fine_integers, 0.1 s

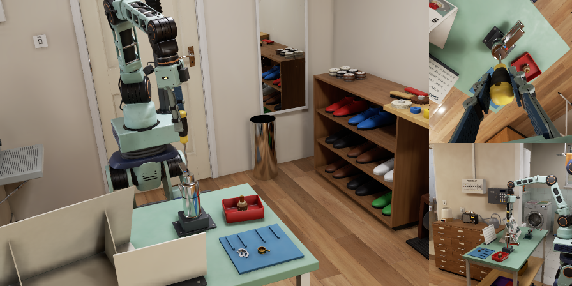R 534 39 366, 4 6 -100, -82 57 0, 31. Base. Camera 1865 -289 838, -88 29 -37, 34 94 -8
53369,3912,36646,-14255,27203,563,3106,0,0,0

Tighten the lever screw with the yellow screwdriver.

53669,3935,36646,-20379,23112,805,2262,16,-17,2
